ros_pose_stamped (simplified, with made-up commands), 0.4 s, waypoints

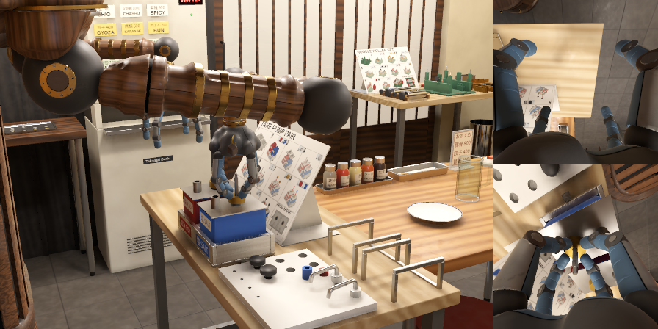R 519 92 147, 0 0 -100, -32 95 0, 29, tips 0 -23 175, 25 0 176, 0 26 176, -27 -3 176. L 498 570 195, 1 -1 -100, -70 71 -1, 176, tips 0 98 179, 97 0 179, 0 -98 179, -98 0 179. Base. Camera -26 -1191 639, 39 87 -29, 91 -42 -2
right_pose: {position: {x: 0.5193, y: 0.0919, z: 0.1470}, orientation: {x: -0.162, y: 0.987, z: 0.002, w: 0.000}}
right_gripper: {position: 0.0293}
right_thumb: {thumb_x: 0.0000, thumb_y: -0.0233, thumb_z: 0.1749}
right_index: {index_x: 0.0246, index_y: -0.0001, index_z: 0.1759}
right_middle: {middle_x: 0.0005, middle_y: 0.0255, middle_z: 0.1761}
right_ring: {ring_x: -0.0275, ring_y: -0.0029, ring_z: 0.1758}
left_pose: {position: {x: 0.4976, y: 0.5704, z: 0.1945}, orientation: {x: -0.378, y: 0.926, z: -0.008, w: 0.000}}
left_gripper: {position: 0.1759}
left_thumb: {thumb_x: 0.0000, thumb_y: 0.0980, thumb_z: 0.1790}
left_index: {index_x: 0.0975, index_y: -0.0002, index_z: 0.1788}
left_middle: {middle_x: 0.0000, middle_y: -0.0975, middle_z: 0.1790}
left_ring: {ring_x: -0.0979, ring_y: 0.0000, ring_z: 0.1787}
base: {forward: 0.0000, left: 0.0000, turn_left: 0.000}

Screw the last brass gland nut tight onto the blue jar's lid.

right_pose: {position: {x: 0.5206, y: 0.0918, z: 0.1417}, orientation: {x: 0.165, y: 0.986, z: 0.002, w: -0.001}}
right_gripper: {position: 0.0115}
right_thumb: {thumb_x: 0.0000, thumb_y: -0.0222, thumb_z: 0.1749}
right_index: {index_x: 0.0176, index_y: -0.0001, index_z: 0.1726}
right_middle: {middle_x: -0.0004, middle_y: 0.0171, middle_z: 0.1726}
right_ring: {ring_x: -0.0214, ring_y: 0.0003, ring_z: 0.1735}
left_pose: {position: {x: 0.4980, y: 0.5703, z: 0.1941}, orientation: {x: -0.378, y: 0.926, z: -0.008, w: 0.000}}
left_gripper: {position: 0.1761}
left_thumb: {thumb_x: 0.0000, thumb_y: 0.0983, thumb_z: 0.1792}
left_index: {index_x: 0.0975, index_y: -0.0001, index_z: 0.1788}
left_middle: {middle_x: 0.0008, middle_y: -0.0984, middle_z: 0.1794}
left_ring: {ring_x: -0.0981, ring_y: 0.0007, ring_z: 0.1786}
base: {forward: 0.0002, left: 0.0000, turn_left: -0.001}
